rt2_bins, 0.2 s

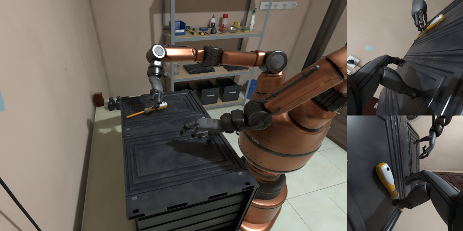R 687 -74 356, 48 13 -87, -28 96 -1, 51, tips 13 8 105, 20 71 105, 5 72 105, -8 34 55. L 574 166 343, 37 -16 -91, -84 37 -41, 81, tips 13 5 103, 20 -89 104, 5 -89 105, -9 -33 55. Camera 776 612 788, -21 -78 -59, -97 26 1

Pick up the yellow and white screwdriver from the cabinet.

0 128 129 118 128 128 128 110 128 129 128 128 126 128 128 127 128 128 128 128 128 128 128 128 128 128 0 128 128 128 128 128 128 128 128 128 128 128 128
